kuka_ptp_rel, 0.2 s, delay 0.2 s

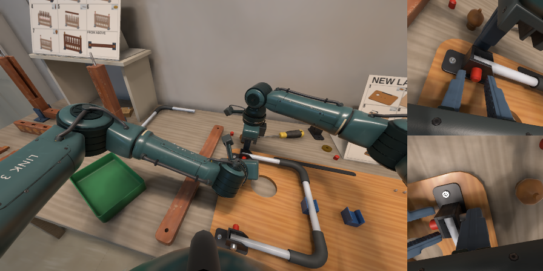R joints 81 31 -84 81 83 -90 -23, 532 -157 42, 0 0 -100, 95 -30 0, 0. L joints 86 3 -111 103 21 -65 -63, 469 -136 38, 72 -40 -57, -30 -92 27, 28. Torso joints 256. Base. Head 0 40. Camera 114 0 453, 77 0 -64, 0 -100 0

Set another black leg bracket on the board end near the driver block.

R: PTP_REL {A1 2.06, A2 0.51, A3 0.95, A4 -0.13, A5 -0.11, A6 -2.23, A7 4.25}
R: GRIP(10.2)
L: PTP_REL {A1 4.71, A2 4.39, A3 3.01, A4 6.36, A5 10.21, A6 -1.02, A7 -4.04}
